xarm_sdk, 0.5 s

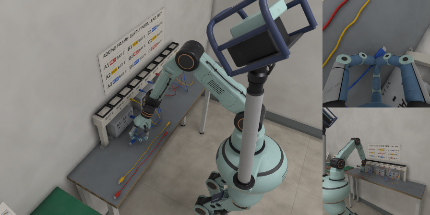R 491 169 39, 18 50 -85, 96 11 27, 1, tips 0 -10 132, 5 3 130, -7 5 132. Base. Camera -101 924 1178, 36 -63 -69, -87 -49 0
arm.set_servo_cartesian([490.9, 168.6, 38.7, 162.2, -27.0, 104.8])
arm.set_gripper_position(5)
arm.move_thumb(0.0, -10.3, 131.9)
arm.move_index(5.4, 2.7, 130.2)
arm.move_middle(-7.5, 5.1, 132.1)
base.move(0.0, 0.0, 0.0)

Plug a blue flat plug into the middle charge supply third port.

arm.set_servo_cartesian([424.8, 117.2, 90.3, 162.0, -28.7, 93.8])
arm.set_gripper_position(0)
arm.move_thumb(0.0, 0.8, 124.3)
arm.move_index(-6.6, -3.5, 120.5)
arm.move_middle(7.6, -4.0, 119.5)
